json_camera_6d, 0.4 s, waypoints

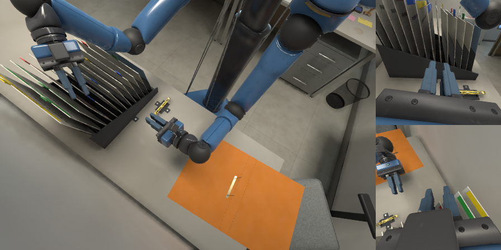R -295 -88 454, 30 90 31, -76 42 -49, 22. L -139 -23 631, -79 -51 33, 61 -66 44, 13. Base. Camera 760, 11 -37 -92
{"right": {"position": [-0.295, -0.088, 0.454], "rotation": [0.575, 0.084, -0.814, -0.761, 0.421, -0.494], "gripper": 0.022}, "left": {"position": [-0.139, -0.023, 0.631], "rotation": [0.003, -0.546, -0.838, 0.608, -0.664, 0.435], "gripper": 0.013}, "base": [0.000, 0.000, 0.000]}

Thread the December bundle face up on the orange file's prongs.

{"right": {"position": [-0.249, 0.019, 0.436], "rotation": [0.711, 0.205, -0.673, -0.613, 0.649, -0.451], "gripper": 0.022}, "left": {"position": [-0.186, -0.072, 0.610], "rotation": [-0.026, -0.300, -0.953, 0.568, -0.789, 0.233], "gripper": 0.013}, "base": [0.000, 0.000, 0.000]}
